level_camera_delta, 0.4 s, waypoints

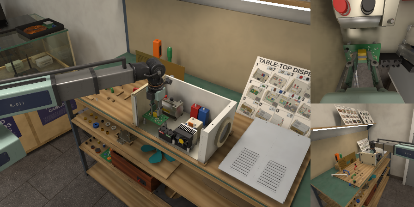R -12 737 924, 0 100 0, 77 0 -63, 23. Base. Camera 829, -1 60 80, 100 2 0

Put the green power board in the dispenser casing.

R500511500500500500490 B500500500
